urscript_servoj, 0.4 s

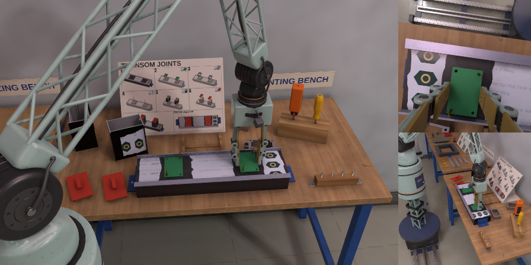R joints 5 50 111 0 19 -48, 749 -60 87, -1 0 -100, -68 73 0, 63. Torso joints 229. Base. Camera -130 -600 993, 60 52 -61, 64 -77 -3
servoj([0.0825, 0.8803, 1.9338, -0.0039, 0.3326, -0.8293])
rq_move(164)
set_torso([0.229])
set_base([0.000, 0.000, 0.0000])

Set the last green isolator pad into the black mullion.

servoj([0.0826, 0.8844, 1.9353, -0.0040, 0.3246, -0.8288])
rq_move(172)
set_base([0.000, 0.000, 0.0003])
